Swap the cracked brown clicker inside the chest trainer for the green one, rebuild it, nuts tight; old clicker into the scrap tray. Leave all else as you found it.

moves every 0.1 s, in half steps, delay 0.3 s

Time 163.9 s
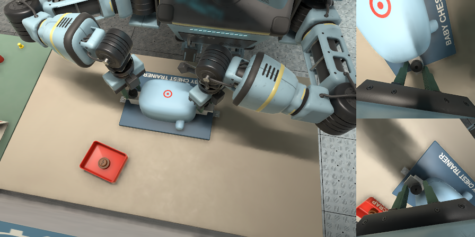C568 R457672345500600501570500572038e389629379 L516673331500600500569500572034e588625307

R499500494500388502500e500502496 L501498506500388500500
R501500494500390500500 L499498506500390500500
R504500496500422500500 L498500504500422502500
R502500498500468500500 L500502502500468500500
R500500500500494500500 L500500500
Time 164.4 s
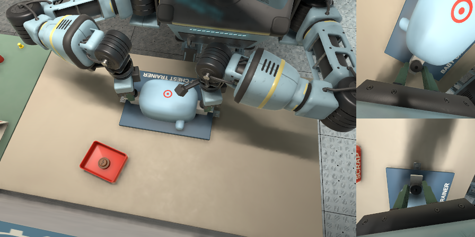C568 R456672343500600500466500594034e389631379 L516672333500600500466500594034e588620308

L500500500500500500500
R500500500500502500485 L500500500500502500485
R500500500500516500500 L500500498500516500500
R498500502500538500500 L500500498500536500500
R498500504500566500500 L500500496500566500500
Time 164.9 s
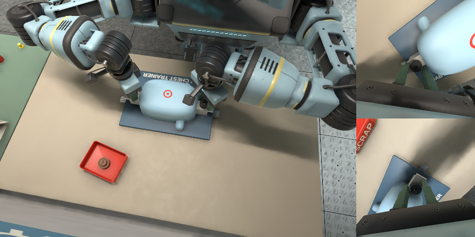C568 R456673343500600500444500583034e389631378 L516672333500600500444500583033e588619308

R499500506500592500500e499490506 L499500494500594500500e504510496
R501500506500608500500 L499500494500608500500
R501500506500612500500 L497500494502612500500
R503500506500610498500 L497500494502610498500
R503500506498612498500e500490504 L495500494502610498500e498512498
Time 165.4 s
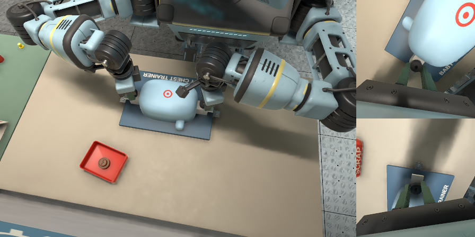C568 R456673344500600500500500600028e389630379 L516672332500600500499500600028e589622307

R502500504498590498500 L496500496502590498500
R502500502498546500500 L498500498500546498500
L500500500500514498500
hold
hold
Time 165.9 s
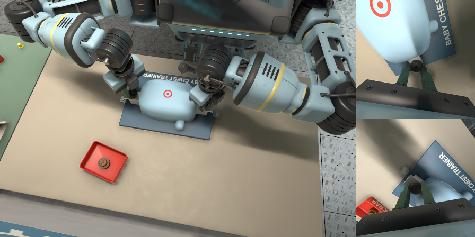C568 R457673345500600501580500561028e389629379 L516673331499600500579501561028e588626307

R498500500498478500510 L500500502500478498510
R498500498498452500506 L502500502500452498506
R498500496500424500500 L502500504500424498500
R497500494500402500500e500502500 L502500504500400500500e502482502
R497500494500392500500 L501500506500390500500
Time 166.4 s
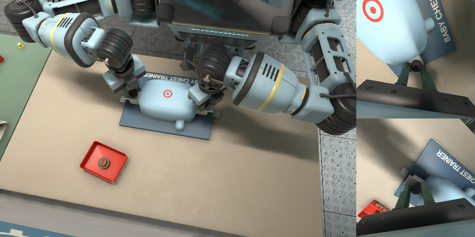C568 R457673345500600500573500568038e389629379 L516673331499600500573501568028e588626307

R498500496500388500500 L501500506500388500500
R499500494500388502500 L498500504500388500500e500480502
R501500494500390502500 L498500504500390500500
R502500496500422500500 L500500504500424500500
R500500498500468500500 L500500502500468500500
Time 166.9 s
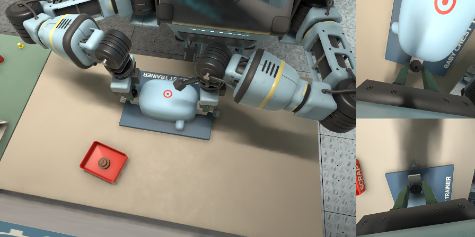C568 R456673344500600500487500599034e389631379 L516673333500600500486500599034e588621307

R500500500
hold
R500500500500502500485 L500500500500502500485
R500500502500526500500e498490504 L500500500500526500500
R498500502498560500500 L502500498500560500500
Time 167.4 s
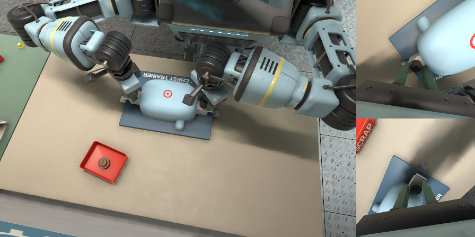C568 R456673343500600500445500583034e390632378 L516672333500600500444500583034e588620308

R498500504500586500500 L502500496500588500500
R499500506500602498500 L501500494502602500500
R498500504498580498500 L502500496502580500500e504510498
R500500502498536500500e500494502 L500500498500536500500
hold
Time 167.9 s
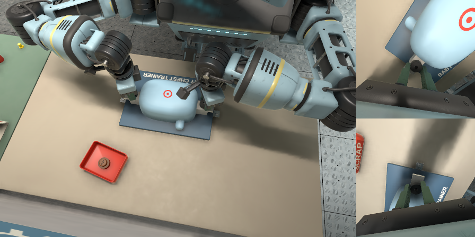C568 R456673343500600500491499600028e389631379 L516673333500600500491500600027e588623307

hold
R500500500498506500500 L500500500500504498500
R500500502498534500500 L500500498502534498500
R500500504498568500500 L500500496502568498500
R502500504498592500500 L498500496502592498500
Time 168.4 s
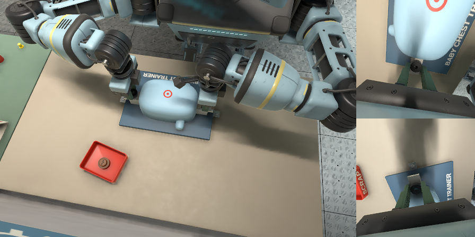C568 R456673344500600501518499598027e389630379 L516673332500600500518501598027e589622307

R502500504498600500500e500490502 L498500496502600498500
R502500504498568500500 L498500496502570498500
R500500502498526500500
R500500500498506500500 L500500500500504498500
hold
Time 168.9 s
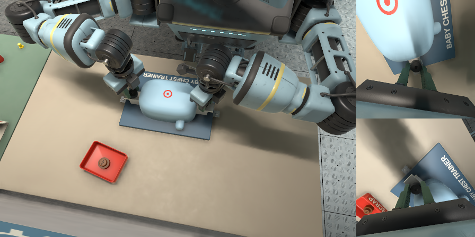C568 R457673345500600501577499563027e389629379 L515673331499600500577501563027e588626307

R500500500498502500510 L500500500500500498510
R500500500498500500507 L500500500500498498507
hold
hold
L500500500500498498500
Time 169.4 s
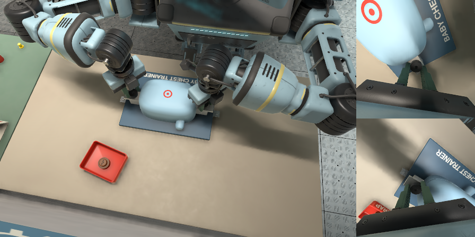C568 R457673345500600501581499559034e389629379 L515673331499600500581501559034e588626307

R500500500500496500500 L502500500500482500500
R498500500500488500500 L502500502500458500500
R498500500500476500500 L502500502500428500500e502484502
R498500498500468500500 L502500504500404500500
R500500498500464500500 L503500506500390500500
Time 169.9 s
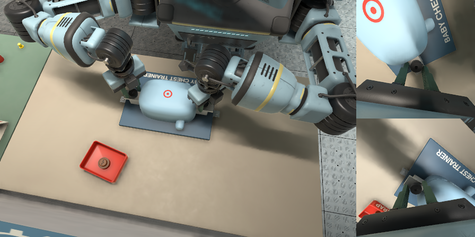C568 R457673345500600500579500561034e389629380 L516673331500600500574500568034e588626307

R500500498500464502500 L503500506500388502500
R498500498500464502500 L501500506498388502500e500478502
R498500498500464500500 L499500506500388500500
R498500500500474500500 L498500504500418500500
R500500500500490500500 L498500500500464500500
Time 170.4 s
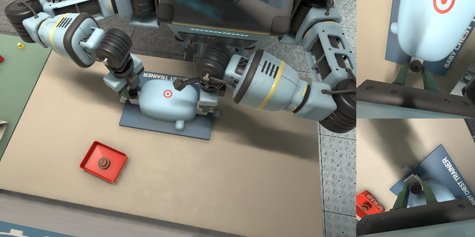C568 R456673344500600500556500583034e389630379 L516673333500600500489500599034e589621307

L500500500
hold
R500500500500500500484 L500500500500502500484
hold
hold
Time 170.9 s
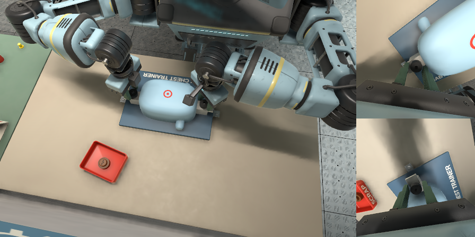C568 R456673344500600500543500590034e389630379 L516673333500600500444500583034e588619308

hold
hold
R500500500500508500500 L500500498500522500500
R500500502500522500500 L502500498500556500500
R502500502500544500500 L502500496500584500500
R502500502500566500500e500488502 L501500494502602500500e500510498
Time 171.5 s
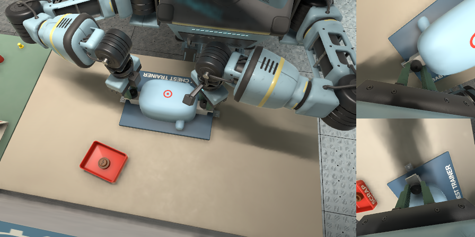C568 R456673344500600500544500590027e389630379 L516673333500600500446500584027e588620307

R502500502500560500500 L500500496502584498500
R502500502500532500500 L500500498500542498500
R500500500
hold
hold
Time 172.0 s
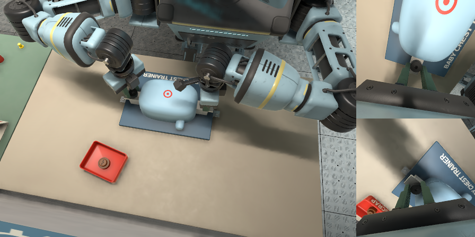C568 R457673345500600500575500566027e389629379 L516673332500600500515501599027e589623307

R500500500500504500510 L500500500500510500500
R500500500500504500507 L500500498502518500500
L500500498502530498500
L500500498502536498500
L500500498502526498500
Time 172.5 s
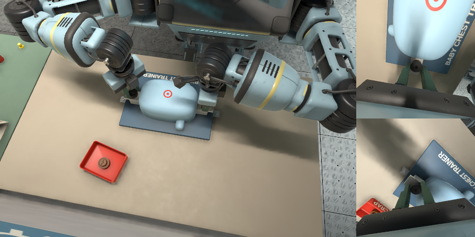C568 R457673345500600500576500565027e389629379 L516673332499600500522501598027e589623307

hold
hold
hold
hold
L500498500502504498510
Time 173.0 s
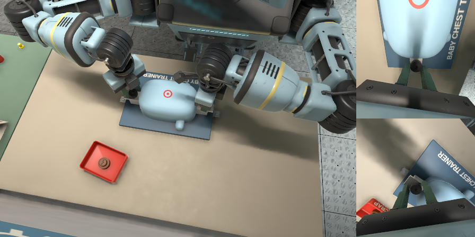C568 R457673345500600500577500564034e389629379 L516673332499600499537501593027e589624307

R500498500500500500503 L500496500502504498508
hold
R500494500 L500496500500502500500
R500478500 L502478502
R494456503 L506456503
R479436514 L523438508
